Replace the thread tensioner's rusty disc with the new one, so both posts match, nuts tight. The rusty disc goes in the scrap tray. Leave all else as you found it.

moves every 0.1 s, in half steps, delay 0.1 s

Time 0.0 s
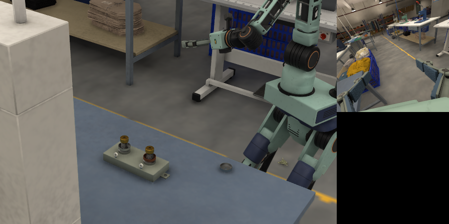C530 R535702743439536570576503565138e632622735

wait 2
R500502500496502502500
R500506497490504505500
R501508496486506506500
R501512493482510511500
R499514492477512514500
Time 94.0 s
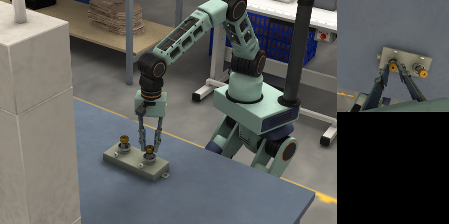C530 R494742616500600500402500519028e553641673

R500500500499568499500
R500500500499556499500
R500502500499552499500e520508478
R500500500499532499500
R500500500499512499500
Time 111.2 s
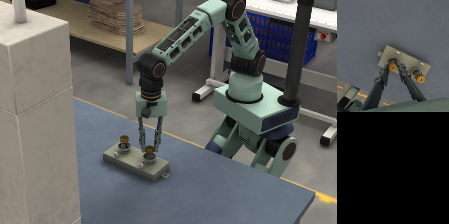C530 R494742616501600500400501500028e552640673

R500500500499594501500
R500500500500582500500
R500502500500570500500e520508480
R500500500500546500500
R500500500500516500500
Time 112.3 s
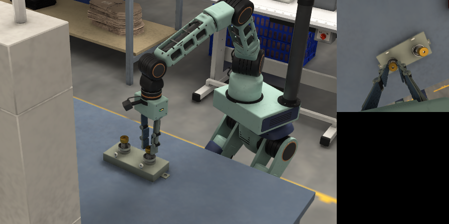C530 R494742616500600500431500573036e558642668

R500500500500478500500
R500500500500434500500
R500500500501402501500
R500500500501390501500
R500500500501388501500
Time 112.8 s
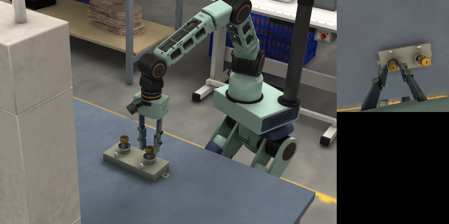C530 R494742616500600500408500538037e556641670

R500500500500390500500
R500500500500390500500
R500500500501388501500
R500500500501386501500
R500500500500390500500
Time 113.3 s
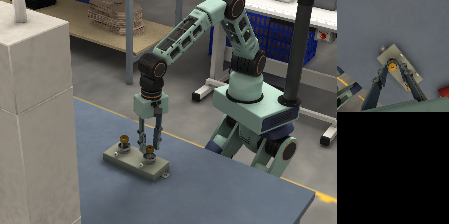C530 R494742616500600500421500439037e551640675

R499500501500390500500
R500500500501386501500
R500500500501388501500
R500500500501390501500
R500500500501388501500
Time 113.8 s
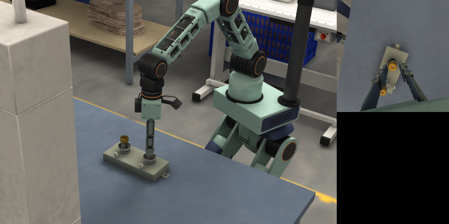C530 R494742616500600500513500401037e547640679

R500500500501388501500
R500500500503388500500
R501500501503388500500
R500500500500388500500
R500500500500388500500
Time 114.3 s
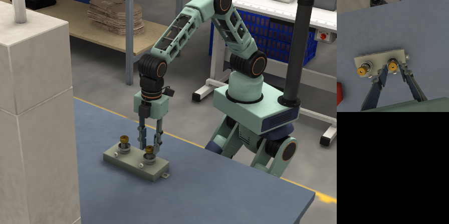C530 R494742616500600500593500462037e542640683

R500500500501388501500
R501500499501388501500
R500500500501390501500
R500500500501388501500
R500500500501386501500
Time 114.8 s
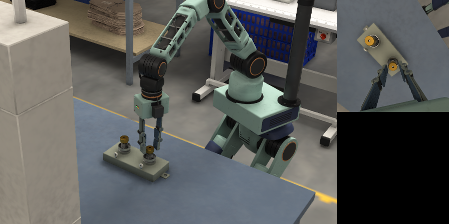C530 R494742616500600500580500560037e536641687

R500500500500388500500
R499502501500388500500
R499502501501388501500
R500500500501386501500
R501500499501388501500
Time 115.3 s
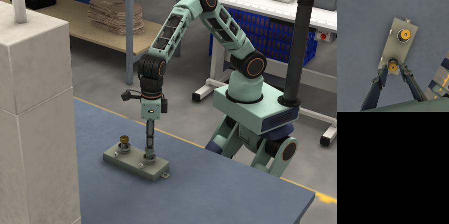C530 R494742616500600500487500599037e530644692

R500500500501394501500
R500500500501410501500
R501502501500418500500e473518516
R501500501500442500500e467522519
R499500501500472500500
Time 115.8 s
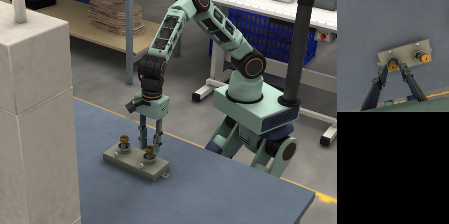C530 R494742616500600500413500550037e524647696

hold
hold
R500500500500500500480
hold
hold
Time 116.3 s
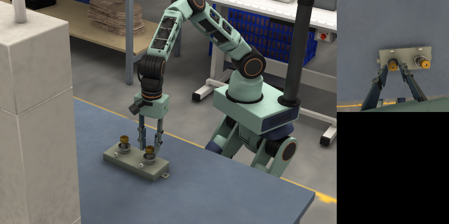C530 R494742616500600500408500538035e521649697

hold
hold
hold
hold
hold
R500500500500548500500
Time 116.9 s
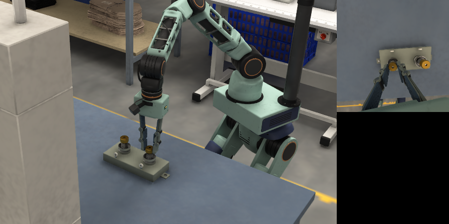C530 R494742616500600500408500538028e522649697

R500500500499594499500
R500500500499612499500
R500500500499612499500
R500500500499610499500
R500500500497610497500
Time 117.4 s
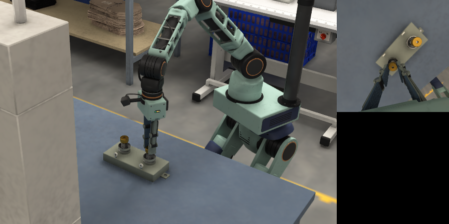C530 R494742616499600501469499595028e527646694

R500500500497612497500
R500500500496612499500
R500500500497612500500
R500500500497610500500
R500500500497612500500
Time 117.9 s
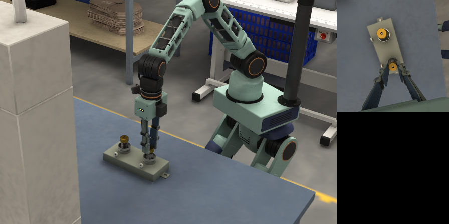C530 R494742616500600501567499575027e533643689

R500500500497612500500
R500500500497614500500
R500500500499610501500
R501500499499612501500
R501500499499612501500
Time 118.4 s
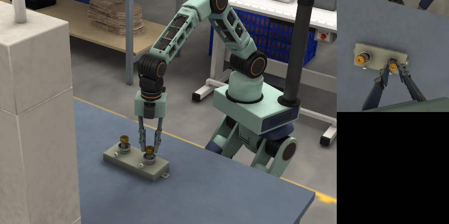C530 R494742616500600500598500480027e539641685

R501500499499614501500
R500500500497614500500
R500500500497610500500
R500500500499610499500
R500500500499612499500
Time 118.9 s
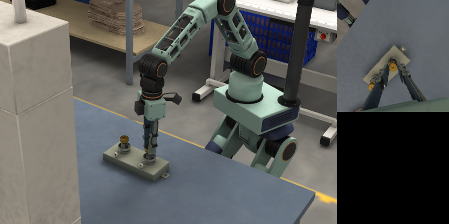C530 R494742616500600500532500405027e545640681

R500500500499614499500
R500500500497612497500e511500491
R500500500496610499500
R500500500497612500500
R500500500497612500500
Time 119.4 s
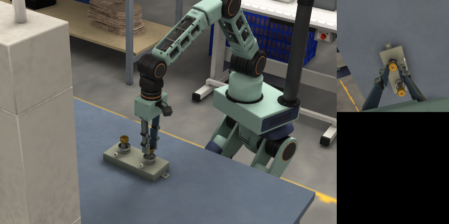C530 R494742616500600501434501425027e549640677

R500500500497612500500
R500500500499612501500
R500500500499610501500
R500500500499610501500
R500500500499598501500
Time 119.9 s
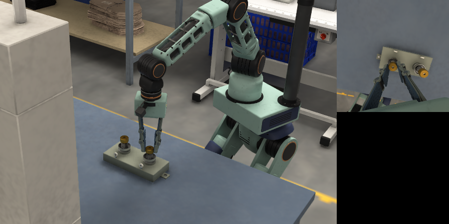C530 R494742616501600500402501519027e554641672

R500500500500586500500
R500500500500572500500e520506480
R500500500500542500500
hold
hold
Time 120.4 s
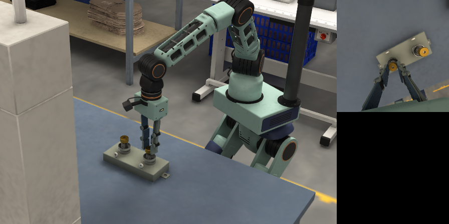C530 R494742616500600500431500572027e558642668

R500500500500500500510
hold
hold
hold
hold
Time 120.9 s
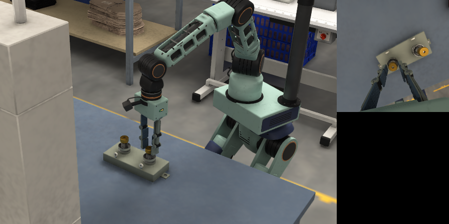C530 R494742616500600500431500573038e558642668

R500500500500470500500
R500500500500426500500
R500500500501398501500
R500500500501390501500
R500498500500388500500
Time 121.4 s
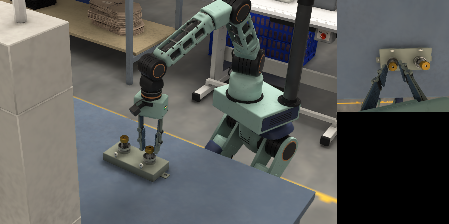C530 R494743616500600500403500525038e556641670

R499498501500386500500
R500500500500416500500
R501500499500464500500
R500500500500492500500
R500500500500500500479
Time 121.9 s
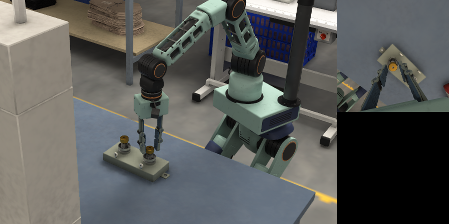C530 R494742616500600500410500457038e552640674

hold
hold
hold
hold
hold
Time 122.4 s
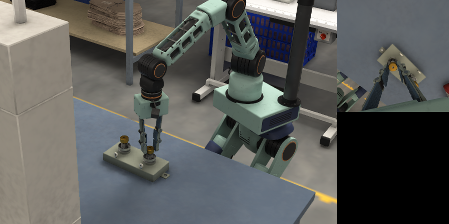C530 R494742616500600500410500457028e552640674

hold
hold
R500500500500546500500
R500500500500592500500
R500500500499610499500
R500500500499610499500
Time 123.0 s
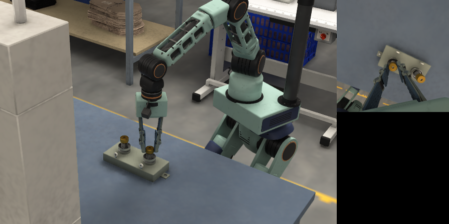C530 R494742616500600500400500499028e554641672

R500500500499598499500
R500500500499578499500
R500500500500562500500
R500502500500546500500e516508485
R500500500500528500500
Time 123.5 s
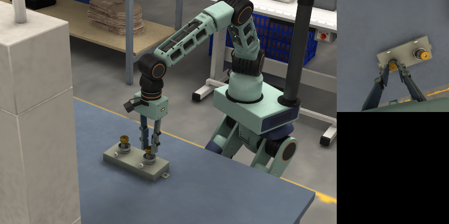C530 R494742616500600500425500566028e558642668

hold
hold
R501500501500504500515
hold
hold
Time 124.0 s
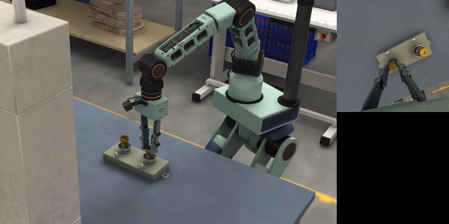C530 R494742616500600500430500571035e559642667

hold
hold
R500496500
R500488500
R500470500
R501454501499498501527
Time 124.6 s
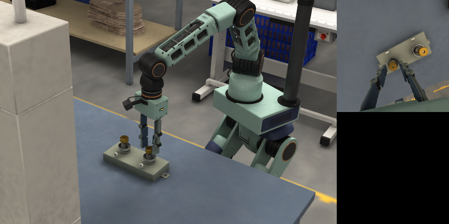C530 R494741616500600500431500572043e560642667

R503446505495492506500
R508448509492486512500
R512454513490480515500
R514458518487476518500
R515460519483474519500
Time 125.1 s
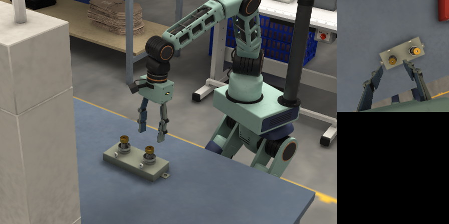C530 R495729618493600494424499565070e565634677

R517460517483474519500
R515464516486476519500
R512470513488480516500
R508480509494486510500
R503490505496492504500
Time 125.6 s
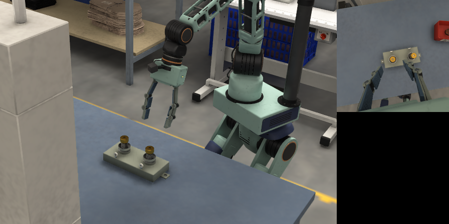C530 R499719623479595476412492547070e574625698

R501496501
hold
R500500500
hold
hold
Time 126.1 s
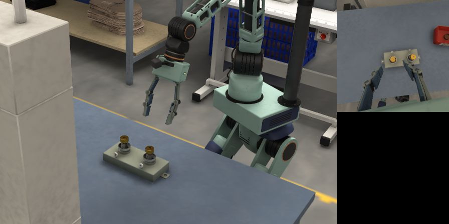C530 R500717623478594474411491544070e574624701

hold
hold
hold
hold
hold
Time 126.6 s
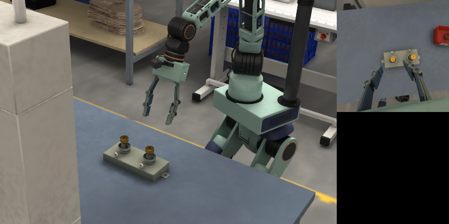C530 R500717623478594474411491544070e574624701

hold
hold
hold
hold
hold
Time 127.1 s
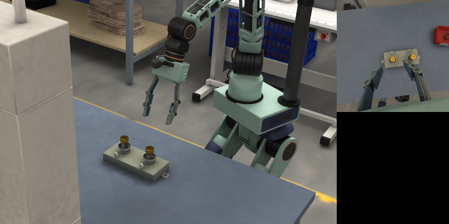C530 R500717623478594474411491544070e574624701

done
